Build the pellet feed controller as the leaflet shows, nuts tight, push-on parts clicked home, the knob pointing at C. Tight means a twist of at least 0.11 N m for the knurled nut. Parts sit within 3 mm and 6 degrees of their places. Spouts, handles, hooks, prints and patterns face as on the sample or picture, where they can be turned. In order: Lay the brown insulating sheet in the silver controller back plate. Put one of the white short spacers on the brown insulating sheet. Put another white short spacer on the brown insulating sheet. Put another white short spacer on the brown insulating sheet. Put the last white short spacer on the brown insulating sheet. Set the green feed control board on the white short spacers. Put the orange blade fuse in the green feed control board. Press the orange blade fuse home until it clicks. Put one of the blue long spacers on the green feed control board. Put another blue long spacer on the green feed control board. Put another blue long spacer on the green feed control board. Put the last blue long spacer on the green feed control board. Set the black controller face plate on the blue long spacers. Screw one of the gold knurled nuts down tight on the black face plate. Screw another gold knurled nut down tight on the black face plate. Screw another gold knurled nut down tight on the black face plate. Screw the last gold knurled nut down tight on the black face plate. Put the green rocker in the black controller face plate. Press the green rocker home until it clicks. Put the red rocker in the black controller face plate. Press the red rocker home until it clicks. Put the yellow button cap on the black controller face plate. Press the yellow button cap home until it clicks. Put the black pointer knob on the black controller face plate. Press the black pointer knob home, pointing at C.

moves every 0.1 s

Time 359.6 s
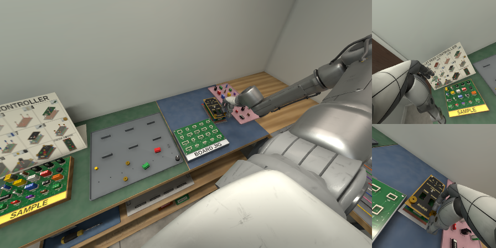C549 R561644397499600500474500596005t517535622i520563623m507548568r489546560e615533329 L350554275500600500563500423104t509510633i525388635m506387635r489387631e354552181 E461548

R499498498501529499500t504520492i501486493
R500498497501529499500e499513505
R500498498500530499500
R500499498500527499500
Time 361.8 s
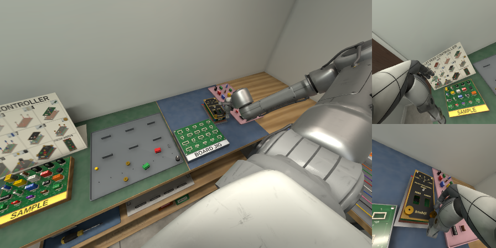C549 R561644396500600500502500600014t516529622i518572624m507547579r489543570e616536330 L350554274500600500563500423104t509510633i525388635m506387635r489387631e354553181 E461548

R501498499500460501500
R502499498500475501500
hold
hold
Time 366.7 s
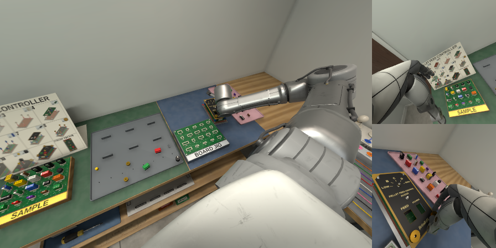C549 R561645396500600500577500564006t517535622i519565623m507548568r489547560e611557337 L351555274500600500563500423104t509510633i525388635m506387635r489387631e355553180 E461548

Rt500499501i500501500
Rt500499500i500501500
Rt499495500i499505500m500500501
Rt499494500i499507500m500499506r500498505
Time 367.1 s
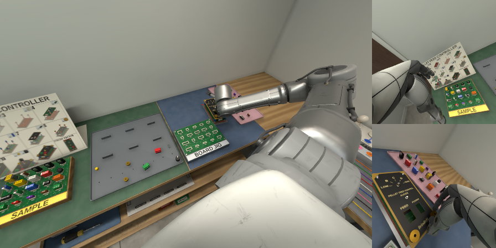C549 R561645396500600500577500564010t517532623i519569624m507548568r489547560e611557337 L350555274500600500563500423104t509510633i525388635m506387635r489387631e354553181 E461548

Rt499496500m500498508r500497507
Ri499502500m500498508r500498508
R501498498500493500500m500500506r500499506
R501498498500480500500m500501505r500500504
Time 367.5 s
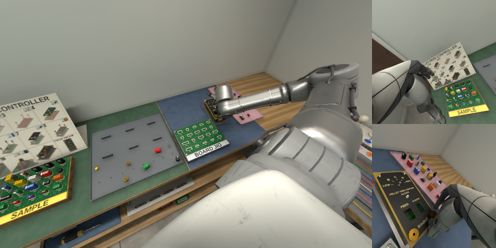C549 R561645396500600500572500569014t516529623i518573624m507546578r489544569e612556336 L350555274500600500563500423104t509510633i525388635m506387635r489387631e355553181 E461548

R501498498500477500500
R501498497500487500500
R501499498r500500501
hold
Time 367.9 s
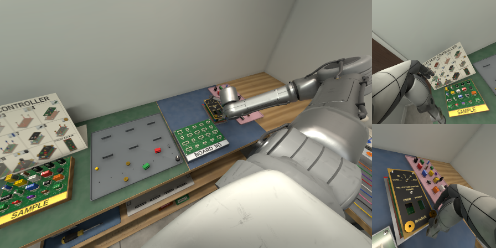C549 R562644396500600500559500581014t516529623i518573624m507547580r489544571e613550335 L350555274500600500563500423104t509510633i525388635m506387635r489387631e354553181 E461548

hold
hold
hold
hold
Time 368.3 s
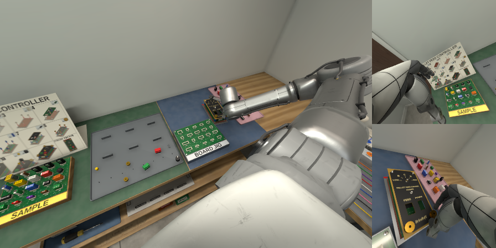C549 R562645395500600500559500580014t516529623i518573624m507547580r489544571e614550334 L350555274500600500563500423104t509510633i525388635m506387635r489387631e354553181 E461548

hold
R501498499
hold
hold
hold
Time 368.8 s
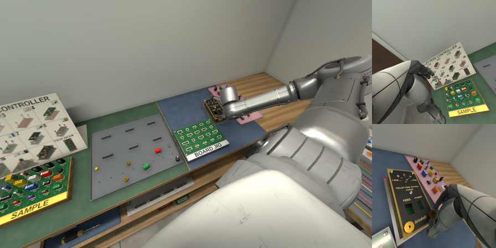C549 R562644395500600500559500580014t516529623i518573624m507547580r489544571e614550334 L350555274500600500563500423104t509510633i525388635m506387635r489387631e354553181 E461548

R500499499501500500500t501504500i501497500
Rt501506500i501495500
R501500499
Rt501506500i500495500
